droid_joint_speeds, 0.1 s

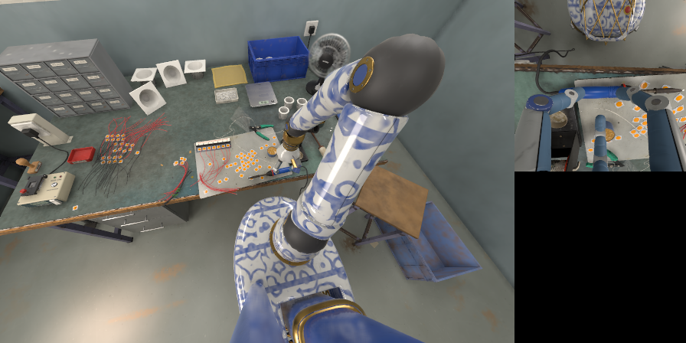R joints 43 19 32 136 -16 29 -59, 362 -62 827, 0 4 -100, 48 88 4, 52, tips 0 -34 146, 29 18 147, -29 17 147. Torso joints 475. Base. Camera 4 137 1481, 48 -11 -87, -22 -98 0

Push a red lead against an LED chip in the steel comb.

[0.00, 0.00, 0.00, 0.00, 0.00, 0.00, 0.00, 0.63, 0.000, 0.000, 0.000, 0.000, 0.000, 0.000, 0.000, 0.000, 0.000, 0.000, 0.000, 0.000, 0.00]
